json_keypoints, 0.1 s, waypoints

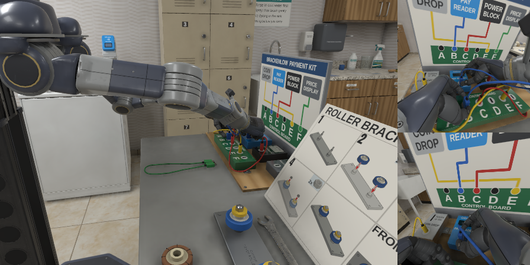R 715 51 65, 15 66 -73, 99 -15 7, 13, tips 15 28 124, 16 68 125, 7 44 64, -10 43 56, -22 41 52. L 634 71 62, 4 -70 -72, -100 -1 -5, 12, tips 16 -29 124, 15 -68 126, 7 -45 64, -10 -43 56, -22 -42 52. Base. Camera 264 -822 426, 25 90 -35, 96 -27 0
{"right": {"points": [697.2, -27.9, 153.1, 699.2, 53.9, 63.8, 731.5, 49.0, 66.1], "thumb": [15.4, 28.3, 123.9], "index": [15.7, 67.8, 125.3], "middle": [6.9, 44.5, 63.7], "ring": [-9.7, 42.9, 56.4], "little": [-21.9, 41.4, 51.5]}, "left": {"points": [628.8, 154.6, 148.1, 617.6, 70.9, 61.3, 650.0, 71.1, 62.9], "thumb": [16.2, -29.1, 123.8], "index": [15.0, -68.5, 126.1], "middle": [6.5, -44.5, 63.5], "ring": [-10.1, -42.6, 56.5], "little": [-22.0, -41.5, 51.6]}, "base": [0.0, 0.0, 0.000]}

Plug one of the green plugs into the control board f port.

{"right": {"points": [695.8, -32.9, 158.3, 695.2, 49.4, 68.9, 733.0, 43.7, 71.6], "thumb": [14.9, 23.7, 123.9], "index": [14.8, 69.8, 125.5], "middle": [5.9, 44.5, 69.7], "ring": [-9.7, 40.9, 62.4], "little": [-20.9, 39.4, 57.5]}, "left": {"points": [628.2, 159.2, 152.6, 613.3, 75.9, 65.3, 653.0, 76.3, 67.2], "thumb": [15.4, -22.4, 123.8], "index": [15.0, -71.7, 125.3], "middle": [6.6, -42.6, 71.5], "ring": [-10.1, -40.6, 63.5], "little": [-22.0, -40.5, 55.6]}, "base": [0.0, -0.5, -0.001]}
